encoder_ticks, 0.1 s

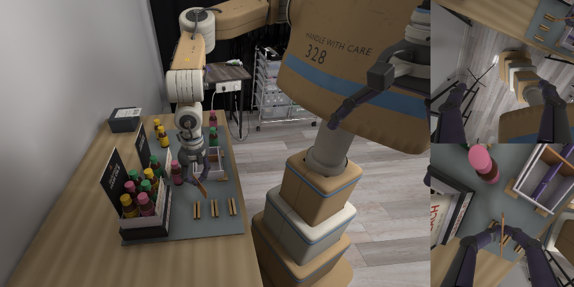R joints 84 4 -109 68 -69 1 -30, 426 -122 93, 1 0 -100, -100 -8 -1, 0, tips 0 -7 145, 0 7 146. L joints 137 31 -96 138 -70 40 -68, 242 192 376, 0 0 -100, 0 -100 0, 126, tips 0 75 146, 0 -74 147. Torso joints 645. Base. Camera 564 300 591, -34 -70 -63, -88 47 -4
3005,2098,806,2817,1259,2059,1708,0,0,-7,145,0,7,146,3605,2401,957,3613,1247,2504,1270,126,0,75,146,0,-74,147,645,0,0,2048

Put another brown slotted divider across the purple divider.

3031,2165,781,2940,1278,2051,1565,0,0,5,140,0,-11,137,3605,2400,957,3613,1247,2504,1270,126,0,75,146,0,-74,147,645,0,0,2048
